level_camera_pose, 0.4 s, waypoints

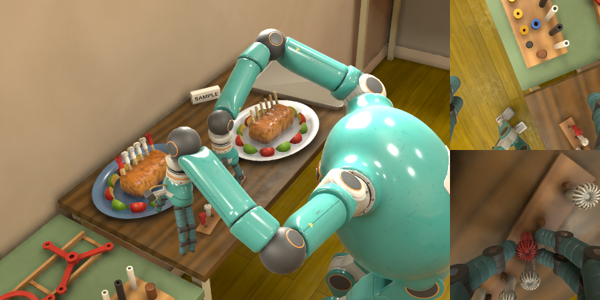R -66 1159 1335, 1 100 0, 98 -1 18, 18, tips 0 -17 145, 12 19 146, -12 18 146. L -178 957 969, -21 98 -5, -51 -7 86, 126, tips 0 75 145, 12 -74 147, -12 -74 147. Base. Camera 2048, -4 61 79, 100 6 0
R484790584501600500598499518018t500500500i500500500m500500500 L456739492479598495449493586126t500500500i500500500m500500500 B500500500

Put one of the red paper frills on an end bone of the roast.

R484790584501600500598499518011t500504500i500496500m500495500
